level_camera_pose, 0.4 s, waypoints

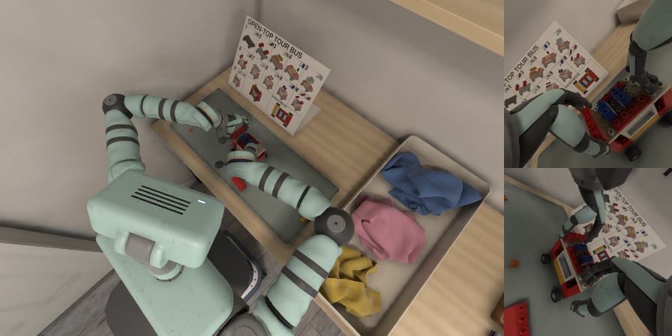R -39 780 365, 0 100 1, 30 -1 95, 38, tips 13 14 105, 21 64 105, 5 65 105. L -87 782 480, 3 100 -4, -74 0 -67, 61, tips 13 -1 104, 21 -74 105, 5 -74 105. Base. Camera 897, -4 92 39, 100 4 0
R490695341500600501530499595038t500500500i500500500m500500500 L478695370503600496426500433061t500500500i500500500m500500500 B500500500

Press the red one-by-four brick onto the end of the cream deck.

R491693340500600500529500596038t500499500i499500500 L478695370503600496426500433070t500505500i500494500m500494500
